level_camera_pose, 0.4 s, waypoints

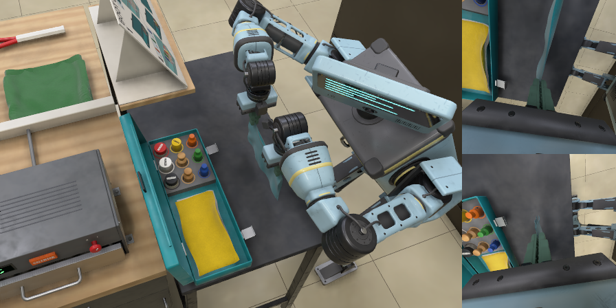R 123 1118 882, 0 100 -1, 93 0 36, 2. L 191 1117 696, -1 100 0, 94 1 34, 2. Base. Camera 1278, 4 83 56, 100 -5 0
R531779471500600499593500536002 L548779424499600500594501534002 B500500500

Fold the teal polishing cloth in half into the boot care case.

R529779465496600498593505536003 L545778419495600498594505534003
